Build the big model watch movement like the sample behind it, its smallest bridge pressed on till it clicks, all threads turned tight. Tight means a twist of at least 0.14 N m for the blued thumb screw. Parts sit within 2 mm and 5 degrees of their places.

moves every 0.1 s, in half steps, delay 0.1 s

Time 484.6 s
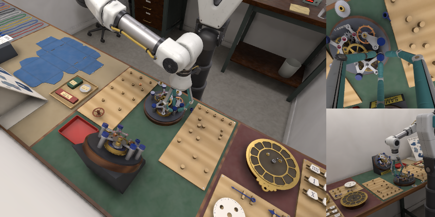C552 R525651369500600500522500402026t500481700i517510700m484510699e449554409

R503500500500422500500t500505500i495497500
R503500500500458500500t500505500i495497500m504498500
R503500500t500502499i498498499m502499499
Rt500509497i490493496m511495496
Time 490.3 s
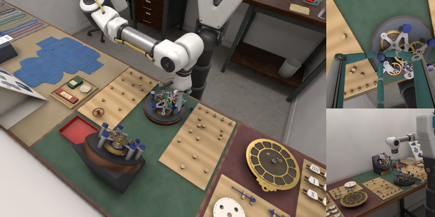C552 R525650369500600500486500599026t500481699i516510700m483509699e450576417

R503498500500354500500
R503498500500356500500
R503498500500356500500
R504498502500356500500
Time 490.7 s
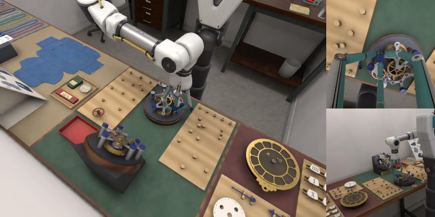C552 R525650369500600500420500560026t500481699i516510700m483509699e449570414

R503498500499354498500
R504498502500354500500
R503498500500354500500
R503498500500354500500
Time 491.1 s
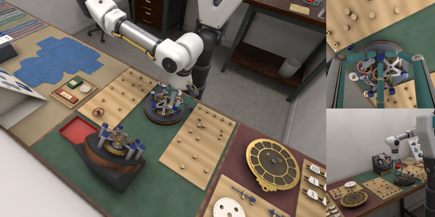C552 R525650370500600500401500487026t500481699i516510700m483509699e448565412

R503498500500356500500
R503498500500356500500
R501498502500356500500
R501500502500354500500
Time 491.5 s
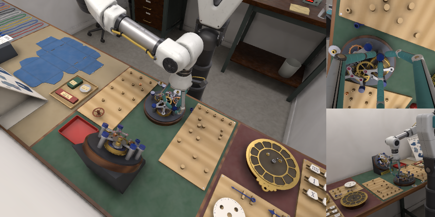C552 R525650369500600500439500421026t500481699i516510700m483509699e448560410

R503500500500354500500
R503500500500354500500
R503500500500356500500
R502500503501360502500t500502500i497498499m502499500e503472490
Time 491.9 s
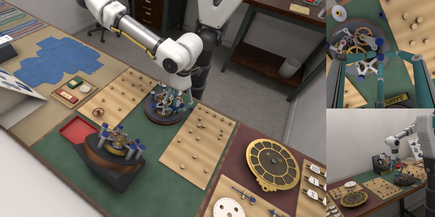C552 R525651369500600500513500401026t500481699i516510700m483509699e448555409

R503500500500388500500t500504500i495497499m504498500
R503500500500422500500i496497500
R503500500500458500500t500504500i497498500m504498500
Rt500504500i501501500m504498500
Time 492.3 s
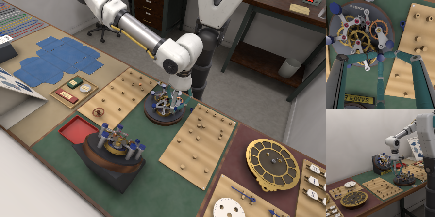C552 R525651369500600500565500424019t500484699i513508699m486508699e449552407

Rt500501500i498499500m501500500
Rt500507497i489493496m510495496
Rt500512495i481488492m517490492
hold
R503498500500506500500i483490493
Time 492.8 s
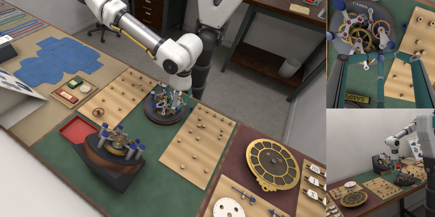C552 R525651369500600500569500427015t500486699i512507699m488507699e449551407

R503498500500542500500
R503500500500586500500
R503500500500620500500m516491494
R503500500500636500500
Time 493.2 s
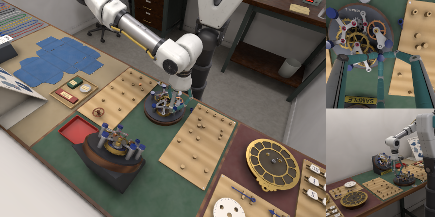C552 R525651369500600500548500412015t500486698i512507699m488507699e449552408

R503500500500642500500
R503498500501644502500t500512496i482491493m516490493
R504500502500646500500t500513496i480490492m517489493
R503498500500646500500t500514495i480489491m519488492
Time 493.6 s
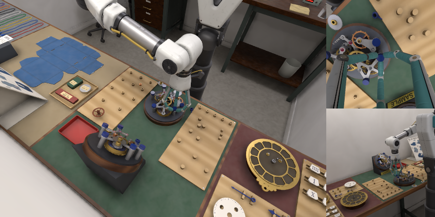C552 R525651369500600500475500403015t500486698i512507699m488507699e448557409

R503500500500646500500e495524514
R503498500500644500500t500515495i479488491m520488491
R503500500500644500500
R504498502500644500500
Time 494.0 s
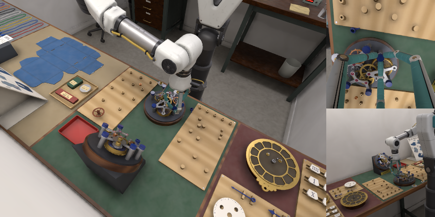C552 R524651369500600500414500449014t500486698i511506699m488507699e448561411

R504498502500646500500t500516494i478488490m521487490
R503498500500646500500t500517494i476487490m522486490
R503498500501646502500
R503498500501646502500
